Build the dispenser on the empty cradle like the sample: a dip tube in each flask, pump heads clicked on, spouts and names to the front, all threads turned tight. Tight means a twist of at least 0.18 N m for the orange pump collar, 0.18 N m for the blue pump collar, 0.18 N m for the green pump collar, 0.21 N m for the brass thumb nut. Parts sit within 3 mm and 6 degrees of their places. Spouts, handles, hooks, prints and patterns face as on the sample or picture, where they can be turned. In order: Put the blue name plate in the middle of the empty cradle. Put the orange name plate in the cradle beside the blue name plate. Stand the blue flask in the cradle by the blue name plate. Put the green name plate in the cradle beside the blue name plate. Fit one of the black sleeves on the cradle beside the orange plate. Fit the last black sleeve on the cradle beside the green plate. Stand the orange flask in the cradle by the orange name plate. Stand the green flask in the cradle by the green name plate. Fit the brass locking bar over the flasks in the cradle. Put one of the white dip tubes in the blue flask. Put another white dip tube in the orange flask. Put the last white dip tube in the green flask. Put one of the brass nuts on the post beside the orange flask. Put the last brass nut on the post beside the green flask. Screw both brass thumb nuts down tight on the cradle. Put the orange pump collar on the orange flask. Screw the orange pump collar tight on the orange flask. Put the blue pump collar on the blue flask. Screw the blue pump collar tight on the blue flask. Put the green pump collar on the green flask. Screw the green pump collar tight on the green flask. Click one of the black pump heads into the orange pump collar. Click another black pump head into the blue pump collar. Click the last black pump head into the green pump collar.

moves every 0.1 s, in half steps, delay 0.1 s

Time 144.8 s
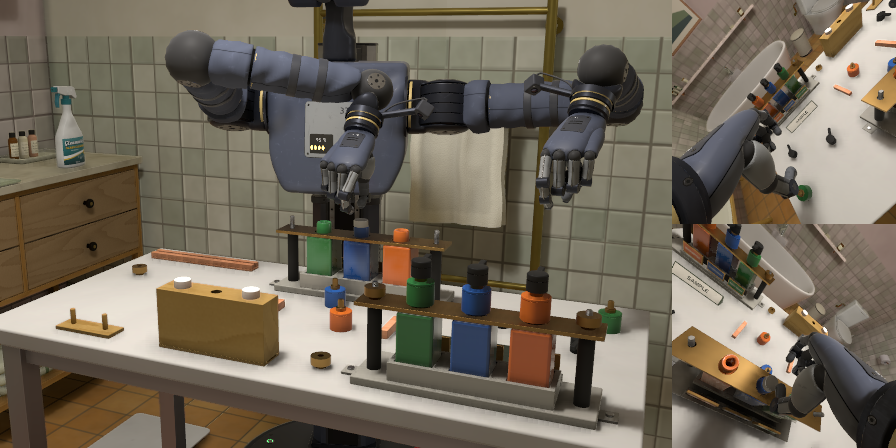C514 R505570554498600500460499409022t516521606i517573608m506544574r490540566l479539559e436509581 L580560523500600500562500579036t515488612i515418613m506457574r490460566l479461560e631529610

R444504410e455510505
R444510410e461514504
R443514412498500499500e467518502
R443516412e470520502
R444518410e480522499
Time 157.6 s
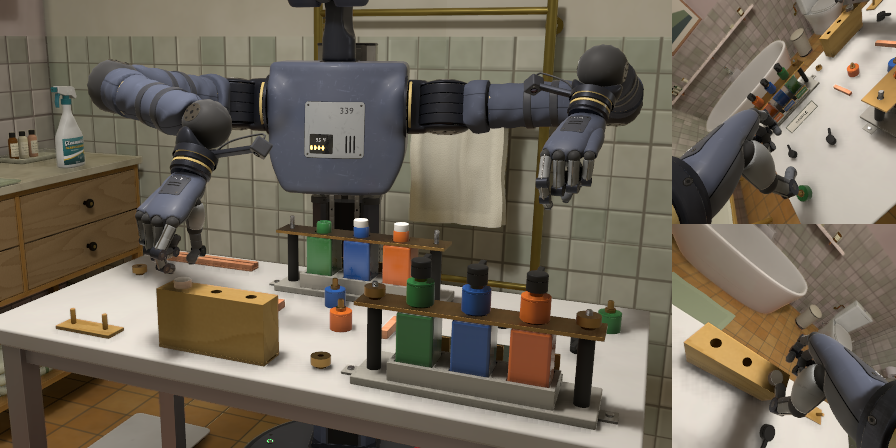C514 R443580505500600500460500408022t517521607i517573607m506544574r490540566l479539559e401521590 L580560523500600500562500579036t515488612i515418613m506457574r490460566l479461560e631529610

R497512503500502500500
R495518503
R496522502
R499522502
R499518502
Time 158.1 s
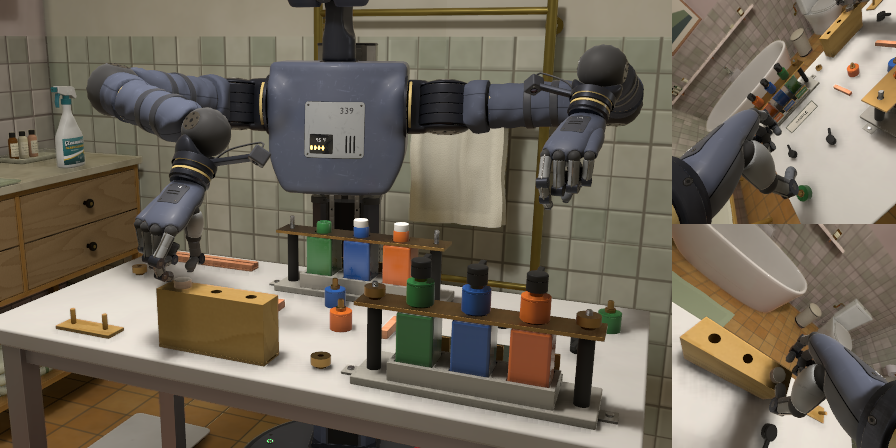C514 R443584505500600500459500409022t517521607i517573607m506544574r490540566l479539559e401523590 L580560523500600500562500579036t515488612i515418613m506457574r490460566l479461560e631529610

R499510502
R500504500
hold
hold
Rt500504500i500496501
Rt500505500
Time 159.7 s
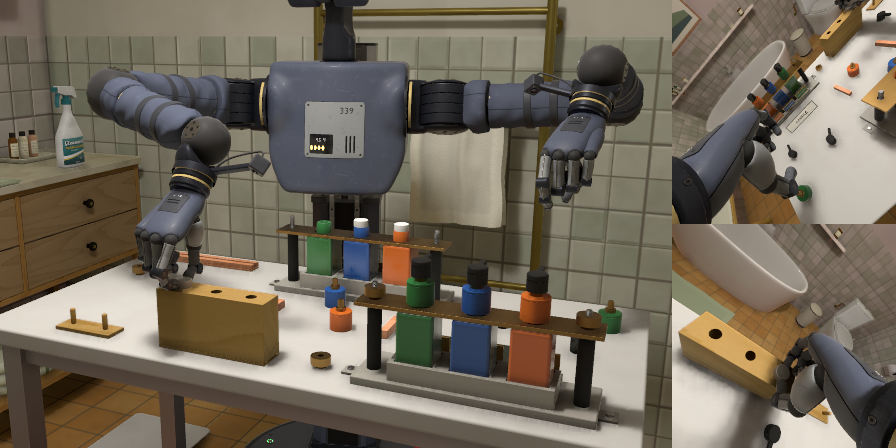C514 R443586505500600500460500409011t517527606i518563608m506543574r490540566l479539559e401524589 L580560523500600500562500579036t515488612i515418613m506457574r490460566l479461560e631529610

R500496500i501493497m500500497r500500497l501500497
R500484500t501508497i502490496m500500497r500500497
R500466500m500500497l500500498
R499448502m500500497r500500497l500500498e502470504
R499436502m500500497r500500497l500500498
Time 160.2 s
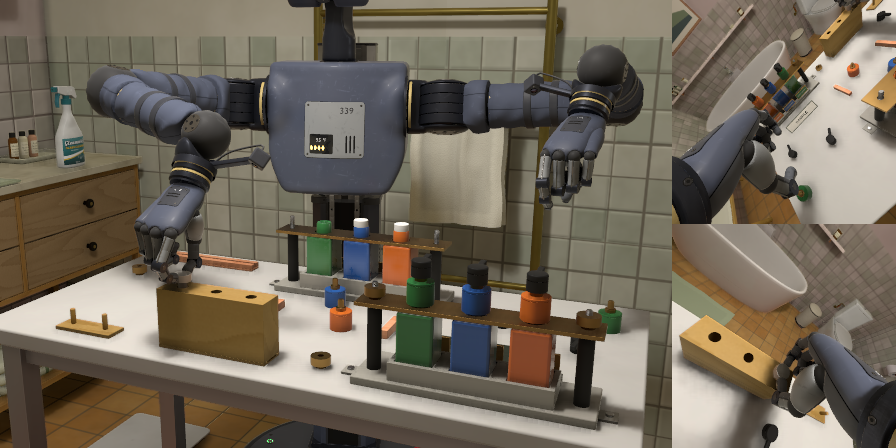C514 R443583505500600500460500409009t518529607i518563608m506544569r490540561l479539556e401523590 L580560523500600500562500579036t515488612i515418613m506457574r490460566l479461560e631529610

R502430501
R500430500t500507496m500500497r500501497l500501498
R500436500
R502446504
R515458517m500501498r499501499l500501499e502474507
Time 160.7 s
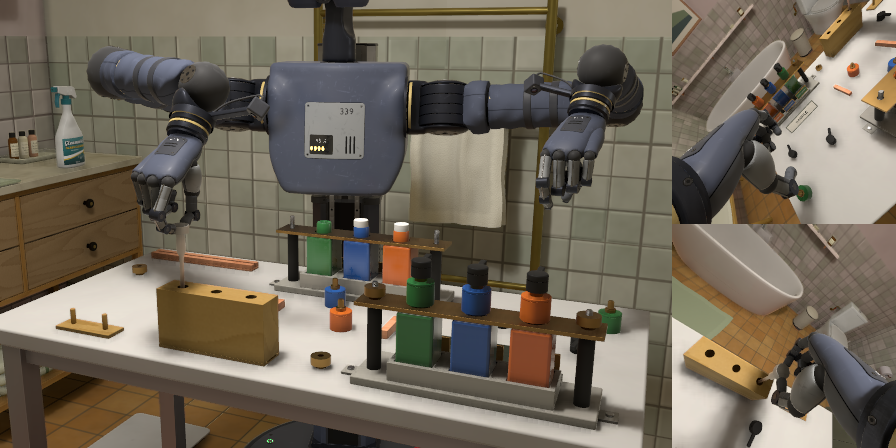C514 R443565506500600500459500409009t518529607i518563608m506544565r490541558l479540553e401515591 L580560523500600500562500579036t515488612i515418613m506457574r490460566l479461560e631529609

R531472535e501472508
R549480558
R560482575r500501499l500501499
R565486581501500498500t500508496i502489494
R566488580r500502499
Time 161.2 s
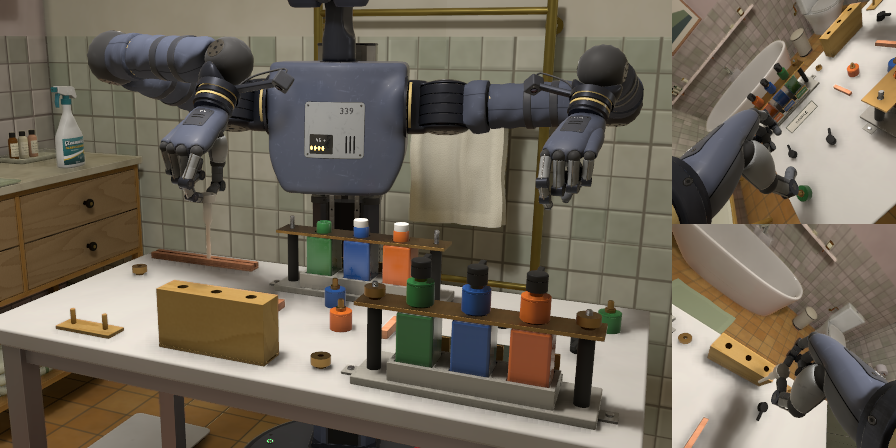C514 R452557517500600500460499409009t518529607i518563608m506545563r490542557l478541552e401508594 L580560523500600500562500579036t515488612i515418613m506457574r490460566l479461560e631529609

R568492581e518474500
R568492581e525470497
R568492581
R568494581
R568496581
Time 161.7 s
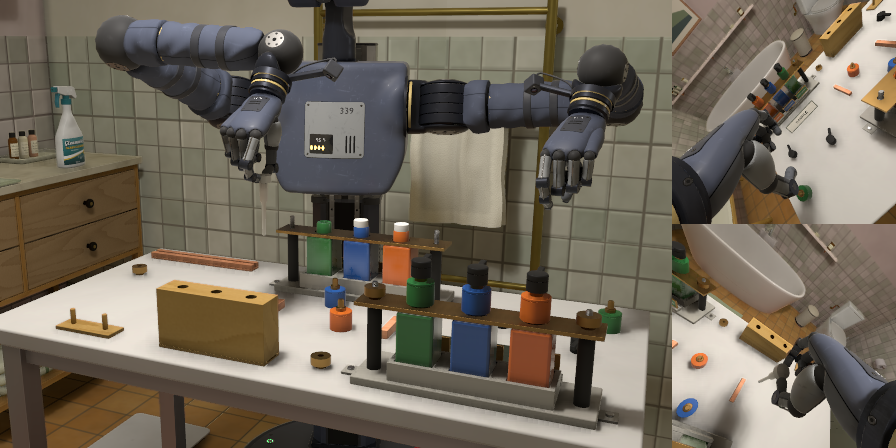C514 R471554539500600500460500409009t518529607i518563608m506545563r490543556l478542551e406502593 L580560523500600500562500579036t515488612i515418613m506457574r490460566l479461560e631529609

R568496581e550474489
R566494580e554472490
R562496573e554476490
R547498556
R529498537
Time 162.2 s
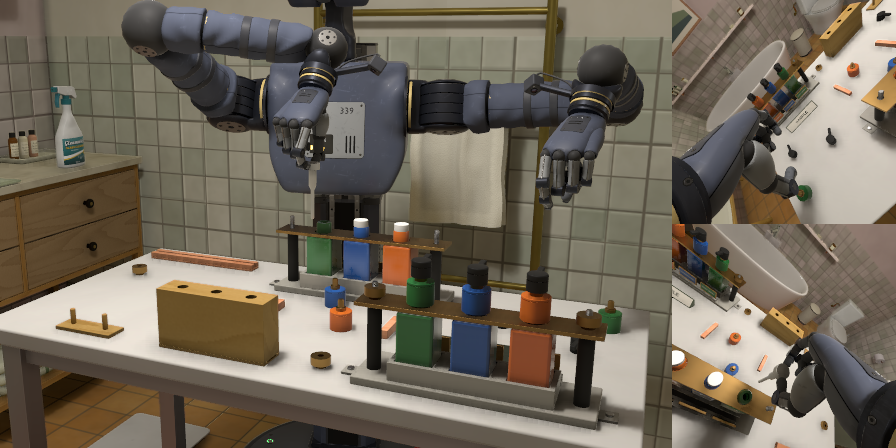C514 R489553561500600500459500409009t518529607i518563608m506545563r490543556l478542551e419495590 L580560523500600500562500579036t515488612i515418613m506457574r490460566l479461560e631529609

R513498516
hold
hold
hold
hold
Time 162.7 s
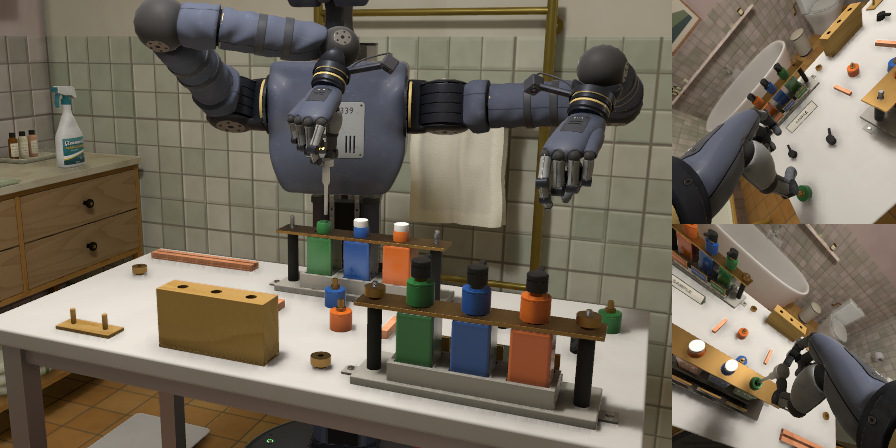C514 R493553566500600500460500409009t518529607i518563608m506545563r490543556l478542551e423494590 L580560523500600500562500579036t515488612i515418613m506457574r490460566l479461560e631529610

R497506500
R494512501
R494514501
R497514500
R499514502
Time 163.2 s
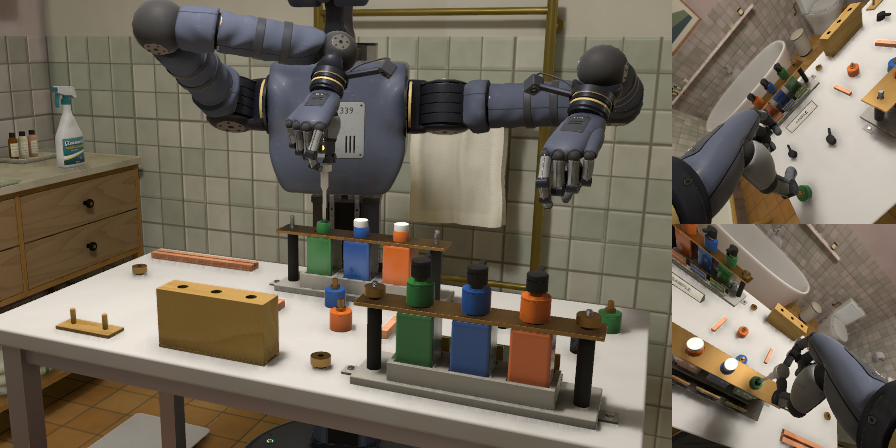C514 R492555566500600500460500409009t518529607i518563608m506545563r490543556l478542551e422495589 L580560523500600500562500579036t515488612i515418613m506457574r490460566l479461560e631529610

R500512500
R500506500
hold
hold
R500516500
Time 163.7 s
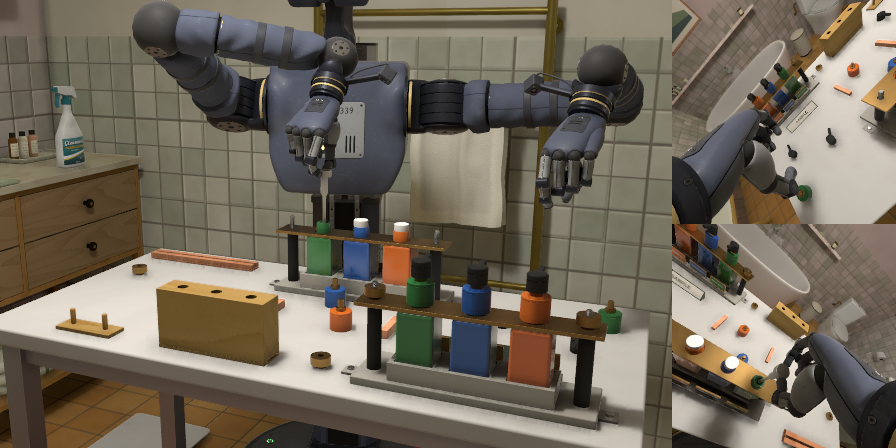C514 R492557566500600500460500409009t518529607i518563608m506545563r490543556l478542551e422496589 L580560523500600500562500579036t515488612i515418613m506457574r490460566l479461560e631529610

R499532502
R499550502497500500500
R499558502t499507497
R499552502498500499500
R500538500
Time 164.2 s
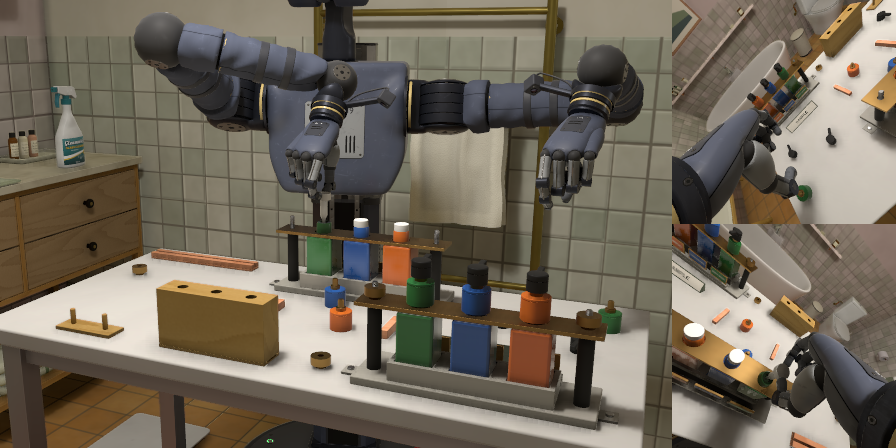C514 R492569566500600499460499409009t517529607i518563608m506545563r490543556l478542551e424501586 L580560523500600500562500579036t515488612i515418613m506457574r490460566l479461560e631529610

R500530500
R499528502e507508495
R500524500
R500518500
hold
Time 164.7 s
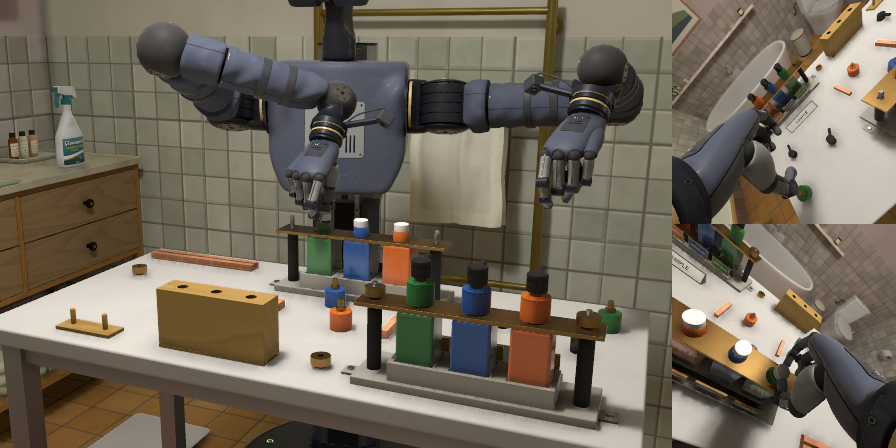C514 R492576566501600499459499409009t516529607i518563608m506545563r490543556l478542551e425505584 L580560523500600500562500579036t515488612i515418613m506457574r490460566l479461560e631528610

hold
hold
R500500500 Li500499501m500500501
Lt501505506i501493508m500499512
Lt503513511i503484512m499487534
Lt500520510i504480509m499456547
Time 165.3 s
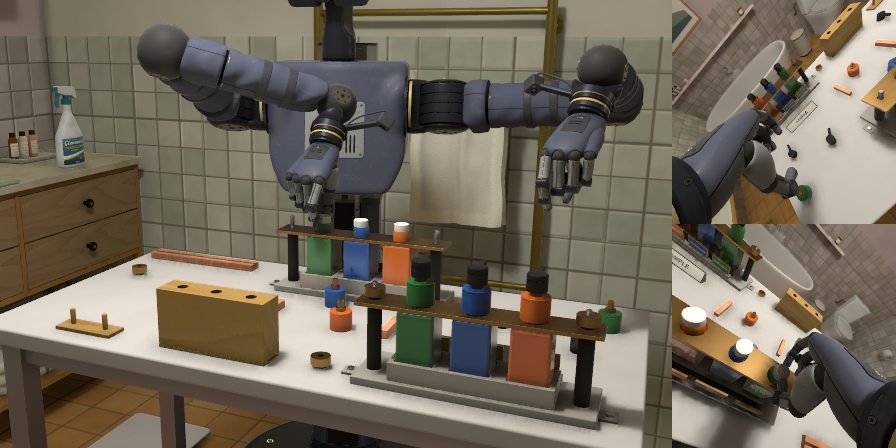C514 R492577566501600499459499409009t516529607i518563608m506545563r490543556l478542551e425506584 L580560523500600500562500579041t516491615i516414618m506457581r490460566l479461560e631528610

Lt498518505i506485504m500442538
Lt499512501i506493500m501451518
Lt499505500i504497500m501473503
Lt500502500i502499500
hold
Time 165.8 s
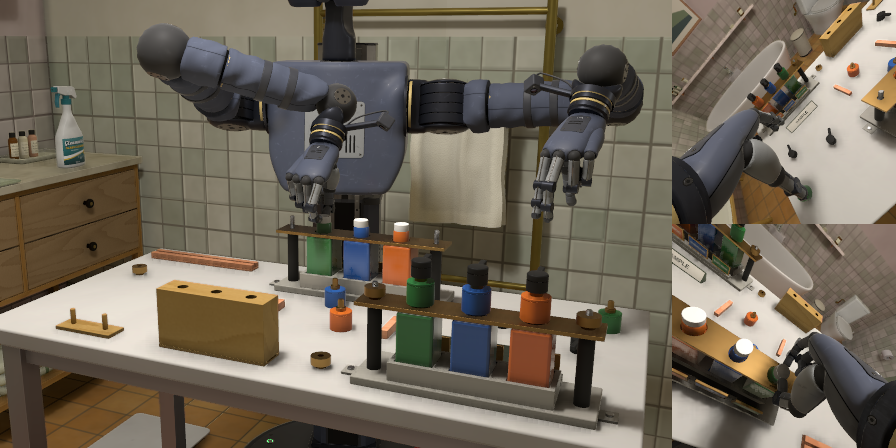C514 R492577566501600499459499409009t516529607i518563608m506545563r490543556l478542551e425506584 L580560523500600500562500579096t515512623i523394624m506396626r490460566l479461560e631528610

Rt501504498i501494497 L493496496500502500500t500491501i500513501m500509499
Rt499500500i500499500 L479488491t500489501i500512501m500511499
Rt500498500i500501500 L455482482500504500500t500485501i500512500m500511500
Rt500497500i500503500 L427482469500506500500t500487500i500511500m500513500
R497494500t500496500i500504500 L408488461500508500500t500487500i500512500m500513500e458476432
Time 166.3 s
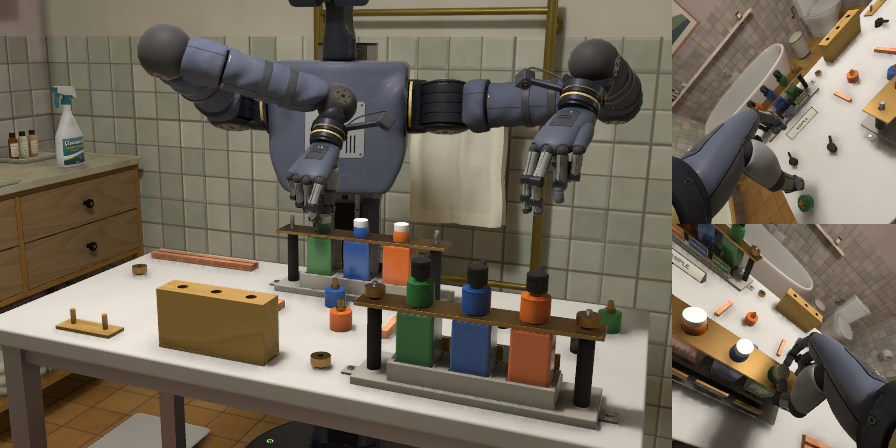C514 R492577566500600499459499409011t516528607i518564609m506545563r490543556l478542551e425506583 L573557520500600500564500577077t515499624i523408625m506406625r490460566l479461560e629527606

R498484499t500494501i499506500m500499503r500499502l500499501 L399494459500508500500t500487500i500512500m500512500e452474432
R488480498500496500500t500497499i499504499m500500506r500498505l501498505 L398498458500508500500t500488500i500512500m501512500
R470482499500488500500t500499499m500500506r500499504l500499503 L398504458500510500500t500497500i500501500m500501500
R445484494500480500500m500500506r500498506l501498506 L398510458500508500500t500491499i500504500m500504499r500500498l500499498
R422482491500472500500m500500505r500499505 L398512458497508500500t500498500i500503500m500504500r501500500l501500500
